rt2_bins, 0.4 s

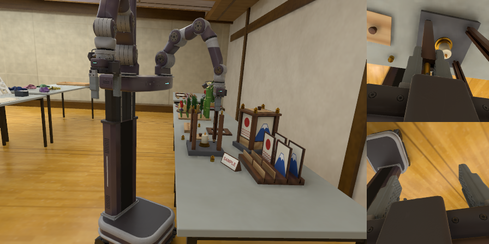R 239 -500 349, 0 0 -100, 0 -100 0, 94. L 445 168 240, 0 0 -100, 49 -87 0, 21. Base. Camera 852 -1106 443, -43 88 -22, 89 45 5

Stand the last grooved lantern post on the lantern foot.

0 128 128 128 128 128 128 0 128 128 122 128 128 128 254 128 128 128
